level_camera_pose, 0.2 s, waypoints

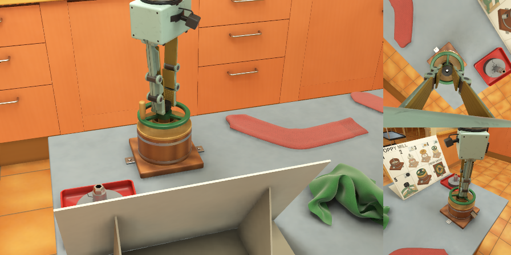R -60 545 985, 0 100 0, -52 0 -86, 34. Camera 706, 0 53 85, 100 -1 0
R485636496500600500448500414034

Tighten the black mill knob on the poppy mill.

R485636496500600500448500415022
